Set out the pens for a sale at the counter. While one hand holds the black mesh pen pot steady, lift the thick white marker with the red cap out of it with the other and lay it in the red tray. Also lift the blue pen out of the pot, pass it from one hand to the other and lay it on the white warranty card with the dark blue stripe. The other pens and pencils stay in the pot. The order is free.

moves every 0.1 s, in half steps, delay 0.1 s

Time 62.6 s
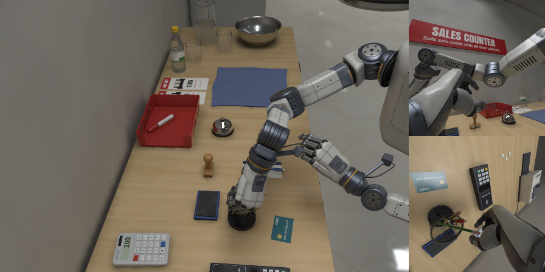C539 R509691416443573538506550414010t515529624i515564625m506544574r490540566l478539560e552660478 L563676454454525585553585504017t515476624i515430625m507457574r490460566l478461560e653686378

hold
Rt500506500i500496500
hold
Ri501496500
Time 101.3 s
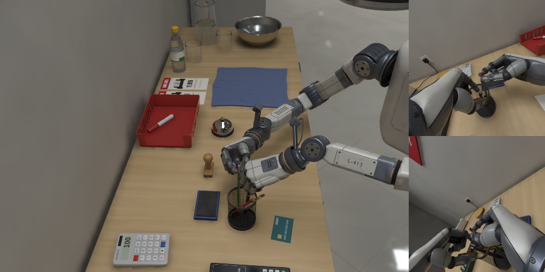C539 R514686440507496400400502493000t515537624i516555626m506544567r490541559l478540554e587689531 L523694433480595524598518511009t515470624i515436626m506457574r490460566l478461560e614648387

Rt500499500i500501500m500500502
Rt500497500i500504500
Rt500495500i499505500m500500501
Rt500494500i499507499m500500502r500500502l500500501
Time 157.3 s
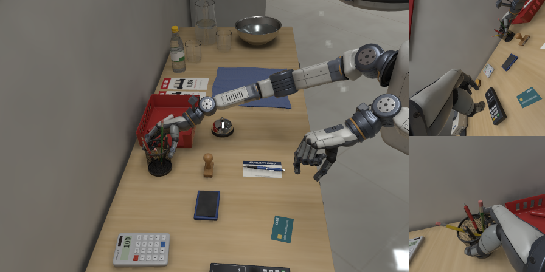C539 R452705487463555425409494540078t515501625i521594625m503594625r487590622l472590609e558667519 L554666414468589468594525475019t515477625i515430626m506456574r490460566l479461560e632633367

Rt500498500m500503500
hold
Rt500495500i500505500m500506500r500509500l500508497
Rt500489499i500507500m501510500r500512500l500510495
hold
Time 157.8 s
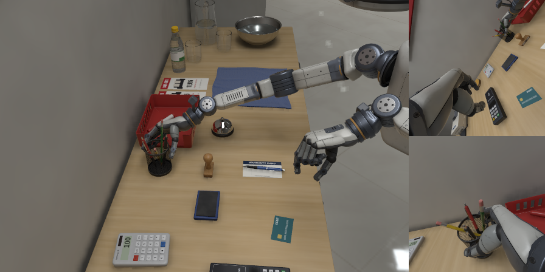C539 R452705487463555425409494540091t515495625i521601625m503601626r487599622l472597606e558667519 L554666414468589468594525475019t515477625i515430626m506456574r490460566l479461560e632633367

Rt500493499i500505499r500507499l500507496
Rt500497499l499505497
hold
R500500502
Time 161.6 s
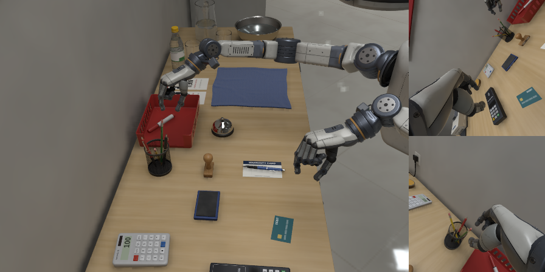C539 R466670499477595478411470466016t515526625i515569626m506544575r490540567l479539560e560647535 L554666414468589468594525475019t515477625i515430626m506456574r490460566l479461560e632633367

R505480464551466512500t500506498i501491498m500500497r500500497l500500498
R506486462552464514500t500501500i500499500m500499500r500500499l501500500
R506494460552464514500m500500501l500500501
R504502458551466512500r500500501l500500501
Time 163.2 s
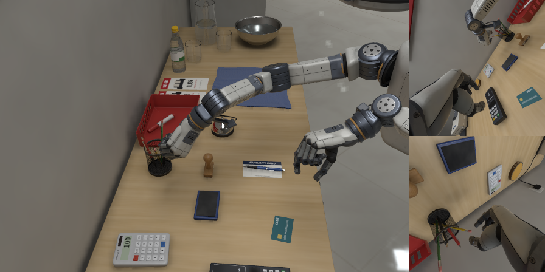C539 R462685466426544552478557421013t515527625i515567626m506544575r490540566l478539560e548654503 L554666414468589468594525475019t515477625i515430626m506456574r490460566l479461560e632633367

hold
hold
R493506506t500501500i500499500
R486512511
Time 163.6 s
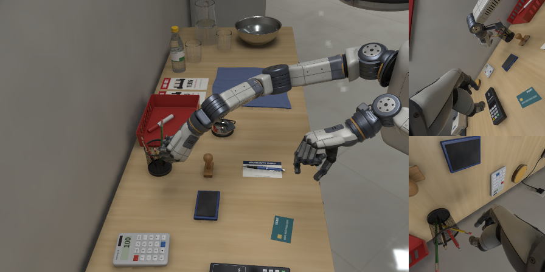C539 R461686466426543552479558421013t515527625i515567626m506544575r490540566l478539560e548654503 L554666414468589468594525475019t515477625i515430626m506456574r490460566l479461560e632633367

R485514515498498500500
R485514515
R485514515
R484516513
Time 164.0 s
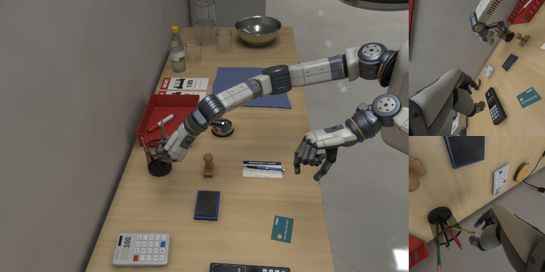C539 R458689469425543551479557421012t515528625i515566626m506544575r490540566l478539560e549655503 L554666414468589468594525475019t515477625i515430626m506456574r490460566l479461560e632633367

R486516513498500500500
R488512511
R493506506
R498502502
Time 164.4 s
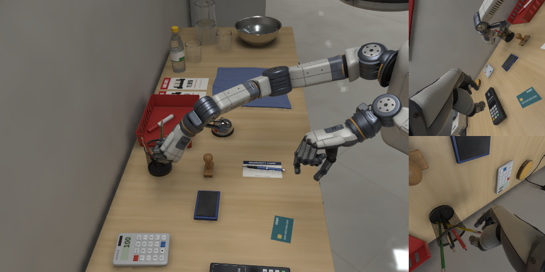C539 R455692472425544550479556420012t515528625i515566626m506544575r490540566l478539560e549655502 L554666414468589468594525475019t515477625i515430626m506456574r490460566l479461560e632633367

R500500500
hold
Rt500506500i500494500
hold
Rt500506500i500494500
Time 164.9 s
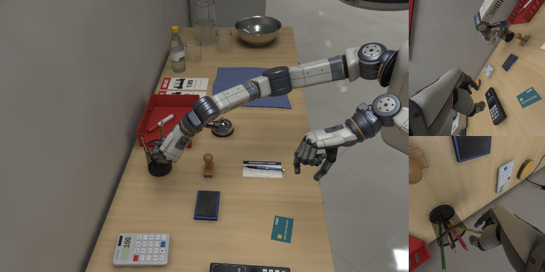C539 R455692472425544550479556420008t515530625i515563626m506544575r490540566l478539560e549655502 L554666414468589468594525475019t515477625i515430626m506456574r490460566l479461560e632633367

Rt500506500i501494500
Rt500505500i501494500
Rt500505500i501494500
Rt500506499i501494499
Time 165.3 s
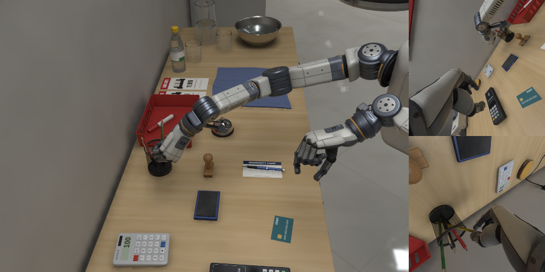C539 R455692472425544550479556420000t515537625i516557626m506544575r490540566l478539560e549655502 L554666414468589468594525475019t515477625i515430626m506456574r490460566l479461560e632633367

Rt500505498m500500499
Rt501506498i501494498m500500497r500500497l500500498
Rl501500497
Rm500500497r500500497
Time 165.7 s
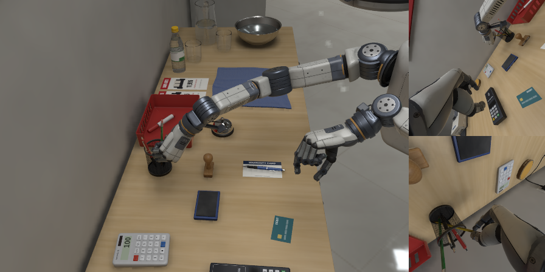C539 R455692472425544550479556420000t515538625i516555626m506544573r490540564l478539559e549655502 L554666414468589468594525475019t515477625i515430626m506456574r490460566l479461560e632633367

Rm500500497r500500497l501501497
Rt500504499m500500497
Rt500504499i500496499m500500497r500501498
Rt500505498i501495498m500500497r500501498l500501499
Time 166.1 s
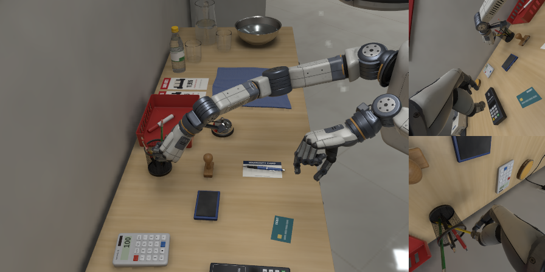C539 R455692472425544550479556420000t515541624i516552625m506544568r490541561l479540555e549655502 L554666414468589468594525475019t515477625i515430626m506456574r490460566l479461560e632633367

hold
Rt500501499i500499499m500500501r500500501
Rt500493500i499508500m500500505l501498503
Rt500488501i498513501m500500506l500499503
Rm500500502r500500502l500500503
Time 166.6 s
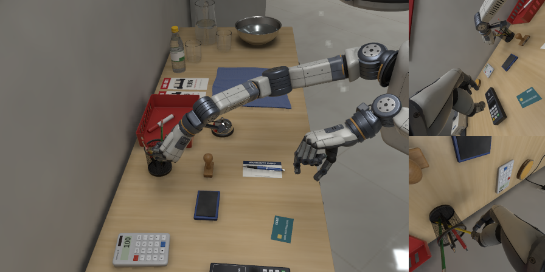C539 R455692472425544550479556420000t515535624i516558625m507544571r490541562l479539557e549655502 L554666414468589468594525475019t515477625i515430626m506456574r490460566l479461560e632633367

Rm500500502r500500502l500500502
Ri500503500m500500502r500500502l500500502
Rr500500502
Rr500500502
Rl501499501
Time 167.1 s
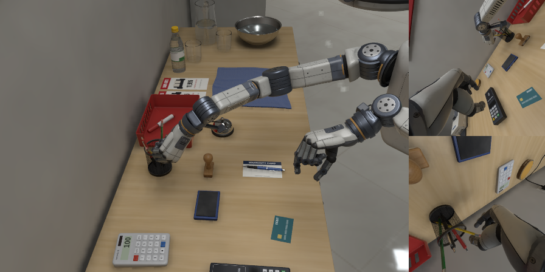C539 R455692472425544550479556420011t515529625i515565626m507544574r490541565l478539559e549655502 L554666414468589468594525475019t515477625i515430626m506456574r490460566l479461560e632633367

hold
R494500501501500504500r500499501
R490502500504500507500
R488502500504498507500
R486502503504498507500
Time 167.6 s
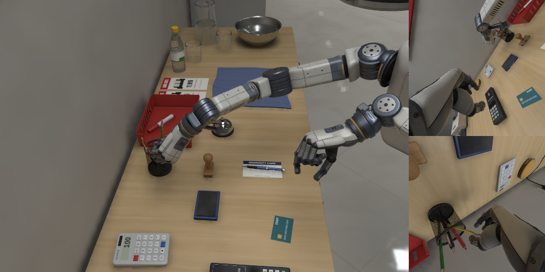C539 R453692472423540551477557421011t515528625i515565626m507544574r490540566l479539560e549656502 L554666414468589468594525475019t515477625i515430626m506456574r490460566l479461560e632633367

R486502503504498507500
R486502501504498507500
R486502501504498507500
R488500500502498508500
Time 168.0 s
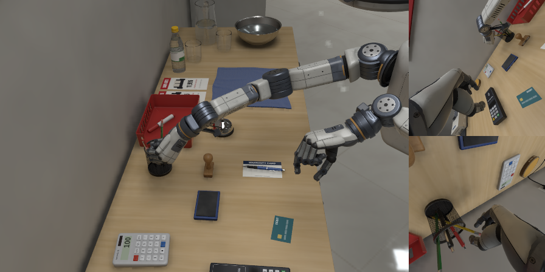C539 R450692472421534551475558422011t515528625i515565626m507544574r490540566l479539560e549656500 L554666414468589468594525475019t515477625i515430626m506456574r490460566l479461560e632633367

R494500501501500506500
hold
R500500500
hold
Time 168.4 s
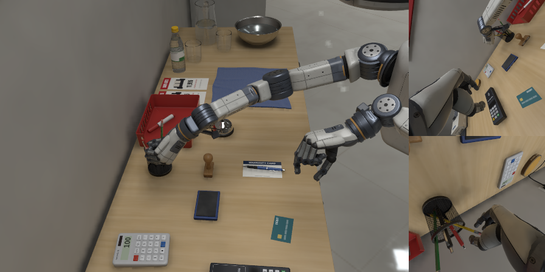C539 R449692472420532551474557422011t515528625i515565626m507544574r490540566l479539560e549656500 L554666414468589468594525475019t515477625i515430626m506456574r490460566l479461560e632633367

Rt500506500i500494500
R498500500
Ri500494500
R498500500t500505500i501493500
Rt500505500i501494500
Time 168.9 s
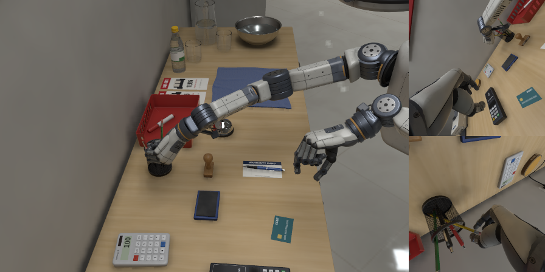C539 R448692473420532551473557422002t516535625i516559626m507544574r490540566l479539560e549656499 L554666414468589468594525475019t515477625i515430626m506456574r490460566l479461560e632633367

Rt500505500i501493500
Rt500502499i501496499
Rt500506497i501492497m500500499r500500499l500501499
Rt500508497i501491497m500500497r500500497l500500497
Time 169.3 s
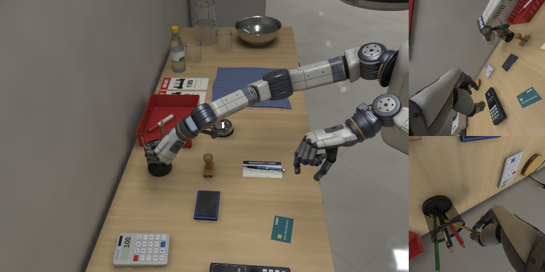C539 R448692473420532551473557422000t515536625i516555626m507544574r490540566l479539560e549656499 L554666414468589468594525475019t515477625i515430626m506456574r490460566l479461560e632633367

Rt500510497
R502494502498498502500m500500497r500500497l501500497
R503488504495498503500t501508498m500500497r500500497l501501497
R504486507493498506500m500500497r500500497
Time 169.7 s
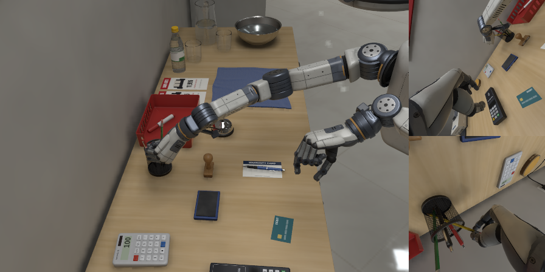C539 R449691473419532550473555421000t515537624i516555626m507544570r490540562l479539556e549656501 L554666414468589468594525475019t515477625i515430626m506456574r490460566l479461560e632633367

R503486505493498506500
R504486507495498505500m500500497r500501498l500500498
R506486507495496505500
R505486505493496506500e504494530
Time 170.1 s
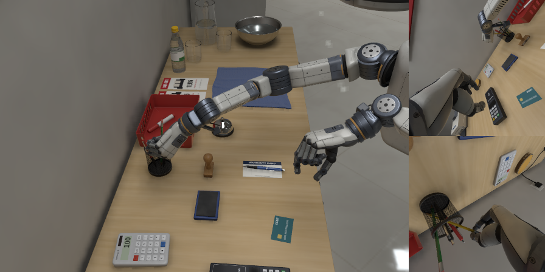C539 R450688474417530546473551418000t515537625i516555626m507544567r491540559l479540554e550657508 L554666414468589468594525475019t515477625i515430626m506456574r490460566l479461560e632633367

R505488505493498506500m500500498r499501498l500501499
R505486505493498506500
R506488507493498506500
R504488507493498506500
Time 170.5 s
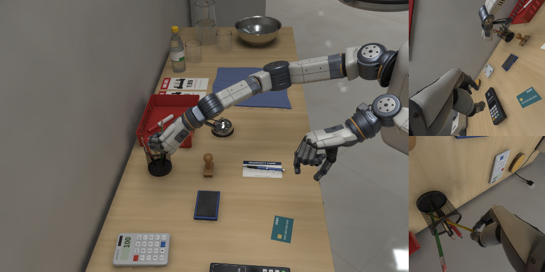C539 R451685475415529543473545415000t515537625i516555626m507544565r490541558l478541553e551656513 L554666414468589468594525475019t515477625i515430626m506456574r490460566l479461560e632633367

R504486509493496506500
R506484509491496506500
R508480511489496508500
R509480512489496508500
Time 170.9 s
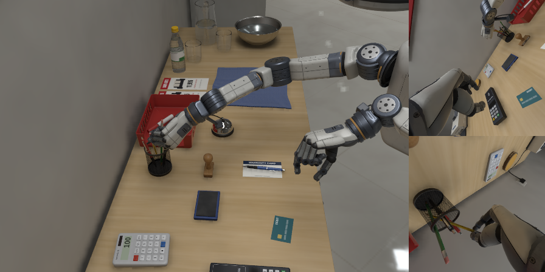C539 R452681477412528538473538411000t515537625i516555626m507544565r490541558l478541553e553655519 L554666414468589468594525475019t515477625i515430626m506456574r490460566l479461560e632633367

R509480512488496509500
R509480512488496509500
R508480511488496509500
R508480511487496507500
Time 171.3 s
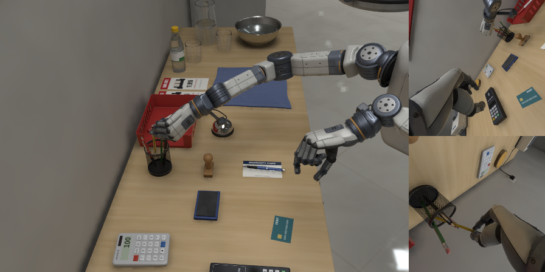C539 R454677479409525533474527407000t515537625i516555626m507544565r490541558l478541553e556654526 L554666414468589468594525475019t515477625i515430626m506456574r490460566l479461560e632633367

R508480511487498505500
R508482511487498505500
R508482509487498505500
R507484505486500501500
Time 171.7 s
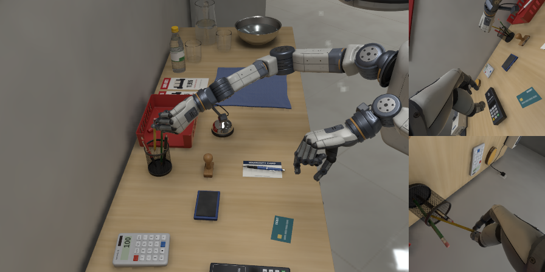C539 R456673481408525529475517405000t515537625i516555626m507544565r490541558l478541553e558652531 L554666414468589468594525475019t515477625i515430626m506456574r490460566l479461560e632633367

R504488501489500498500
hold
R500500500498500498500
hold
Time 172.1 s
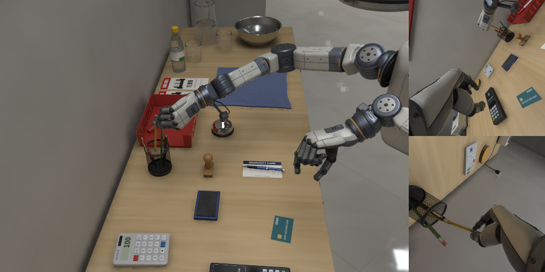C539 R457671481408528527475512404000t515537625i516555626m507544565r490541558l478541553e559651532 L554666414468589468594525475019t515477625i515430626m506456574r490460566l479461560e632633367

R498500500
hold
hold
R497508496499500496500
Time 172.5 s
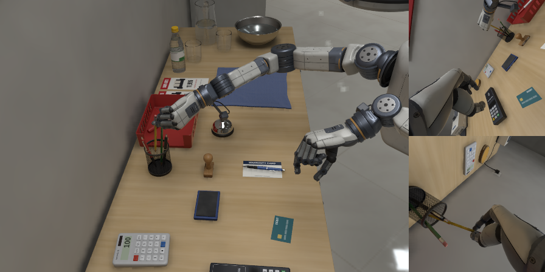C539 R457671481408528527475512404000t515537625i516555626m507544565r490541558l478541553e559651532 L554666414468589468594525475019t515477625i515430626m506456574r490460566l479461560e632633367

R496516493500498492500
R494522491500494490500
R494524491500490490500
R492522491498488490500
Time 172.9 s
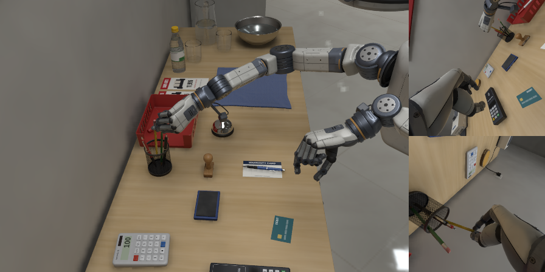C539 R456676479409535523480513403000t515537625i516555626m507544565r490541558l478541553e557651530 L554666414468589468594525475019t515477625i515430626m506456574r490460566l479461560e632633367

R492520489498488490500
R492522489498490488500
R494524489498490490500
R494522491498494492500
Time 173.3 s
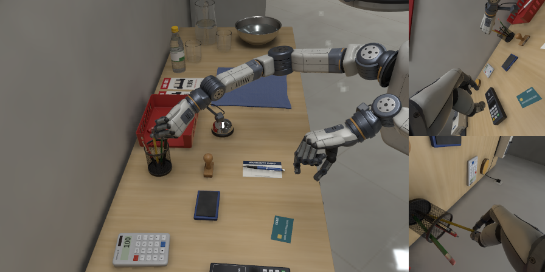C539 R454681477411542516489513401000t515537625i516555626m507544565r490541558l478541553e555651527 L554666414468589468594525475019t515477625i515430626m506456574r490460566l479461560e632633367

R494516491499496494500
R497508495499498496500
hold
hold
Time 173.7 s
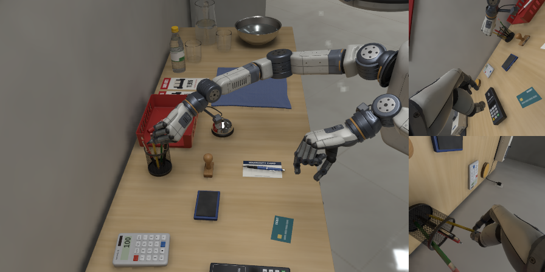C539 R453683476412545514490512401000t515537625i516555626m507544565r490541558l478541553e554652524 L554666414468589468594525475019t515477625i515430626m506456574r490460566l479461560e632633367

hold
hold
R500502502
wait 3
R498502500
R498506500
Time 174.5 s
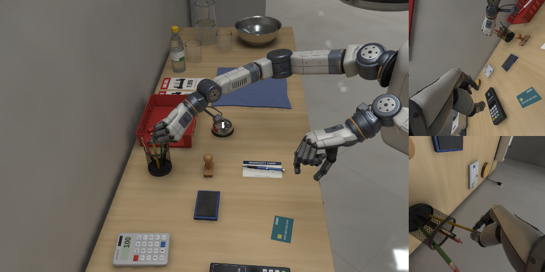C539 R453684476412545514490513401000t515537625i516555626m507544565r490541558l478541553e554652524 L554666414468589468594525475019t515477625i515430626m506456574r490460566l479461560e632633367

R500508500502500498500
R500508500
R500506498
R500506498
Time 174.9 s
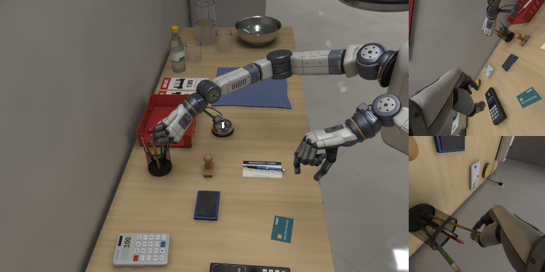C539 R453685476412545515491513401000t515537625i516555626m507544565r490541558l478541553e554653524 L554666414468589468594525475019t515477625i515430626m506456574r490460566l479461560e632633367

hold
hold
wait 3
R500500498
hold
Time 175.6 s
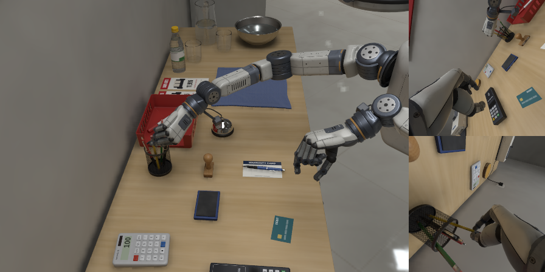C539 R453686476412545515491513401000t515537625i516555626m507544565r490541558l478541553e554653523 L554666414468589468594525475019t515477625i515430626m506456574r490460566l479461560e632633367

hold
hold
Rt501504499i501496499
Rt499500500i500499500
Rt500498500i500502500
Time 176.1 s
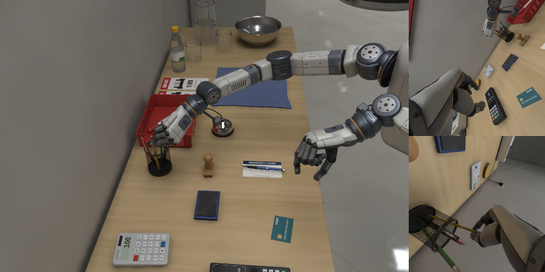C539 R453686476412545515491513401000t515536625i516556627m507544565r490541558l478541553e554653523 L554666414468589468594525475019t515477625i515430626m506456574r490460566l479461560e632633367

Rt500496500i499504500
Rt500490500i499512499m500500502r500500502l500500502
Rt500490499i499512499m500501504l500499504
Rt500495500i499507499m500500504r500499506
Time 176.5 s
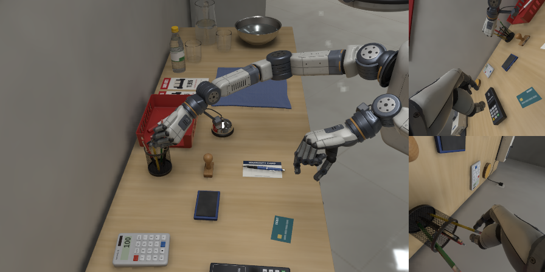C539 R453686476412545515491513401008t515530625i515562626m507544566r490541559l478541553e554653523 L554666414468589468594525475019t515477625i515430626m506456574r490460566l479461560e632633367

Rm500500504l500500503
Ri500499500r500499504l500500502
Rt500501500m499500502r500500502
Rm499500502r500500502l501500501
Ri500499500m500500502l501500501
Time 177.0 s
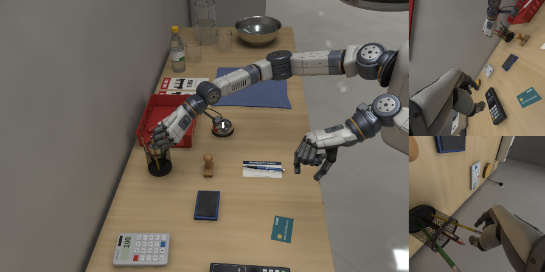C539 R453686476412545515491513401013t515527625i515566625m506544572r490540566l479540558e554653523 L554666414468589468594525475019t515477625i515430626m506456574r490460566l479461560e632633367

Rm500500502
Rm500500502l500499501
hold
R506494499m500500502
R514484497m500500501
R520476496
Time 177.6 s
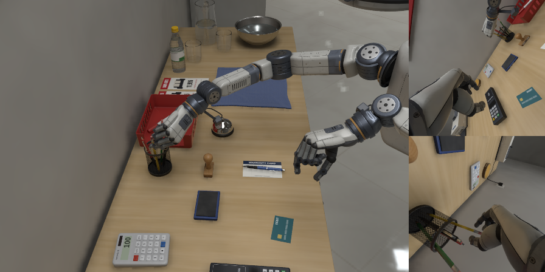C539 R454684475412545514491513401013t515527625i515566625m506544574r490540566l478539559e555652525 L554666414468589468594525475019t515477625i515430626m506456574r490460566l479461560e632633367

R522472496
R523470493
R523470493
R529466494
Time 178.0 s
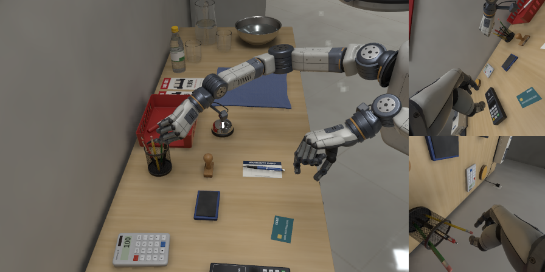C539 R459678474412545514491513401013t515527625i515566625m506544574r490540566l478539559e556650529 L554666414468589468594525475019t515477625i515430626m506456574r490460566l479461560e632633367

R542462495
R557462498
R572462501
R582466503500502500500
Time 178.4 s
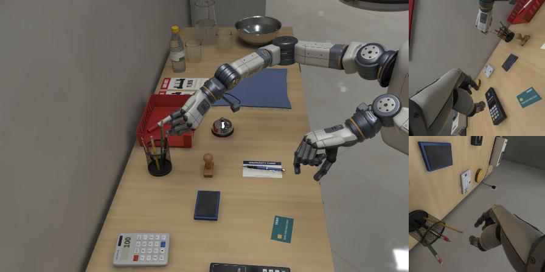C539 R472670474412545514491513401013t515527625i515566625m506544574r490540566l478539559e561644537 L554666414468589468594525475019t515477625i515430626m506456574r490460566l479461560e632633367

R587476506
R588484510
R584490511
R573494509
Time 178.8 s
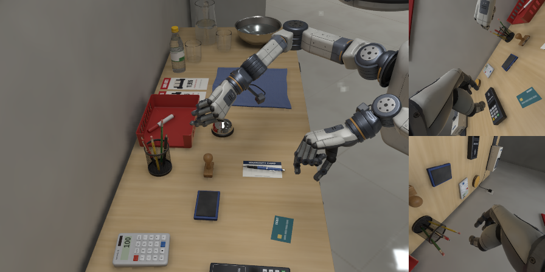C539 R491665475412545515490513401013t515527625i515566625m506544574r490540566l478539559e571636547 L554666414468589468594525475019t515477625i515430626m506456574r490460566l479461560e632633367

R557496507
R533498503
R513500501
hold
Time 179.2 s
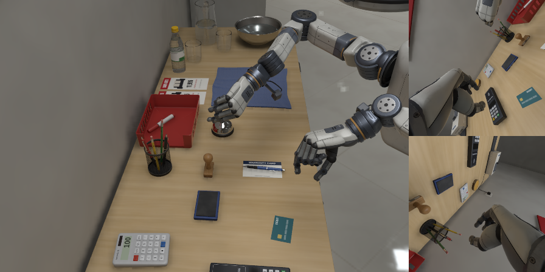C539 R499665476412546515490513401013t515527625i515566625m506544574r490540566l478539559e575632550 L554666414468589468594525475019t515477625i515430626m506456574r490460566l479461560e632633367

R500500500
hold
hold
hold
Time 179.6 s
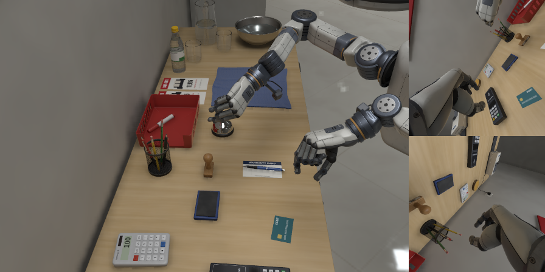C539 R499665476412546515490513401013t515527625i515566625m506544574r490540566l478539559e575632550 L554666414468589468594525475019t515477625i515430626m506456574r490460566l479461560e632633367

hold
hold
hold
hold
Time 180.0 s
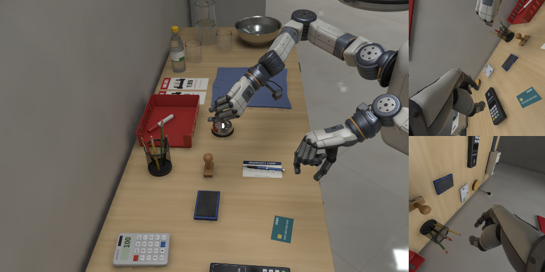C539 R499665476412546515490514401013t515527625i515566625m506544574r490540566l478539559e575632550 L554666414468589468594525475019t515477625i515430626m506456574r490460566l479461560e632633367

done
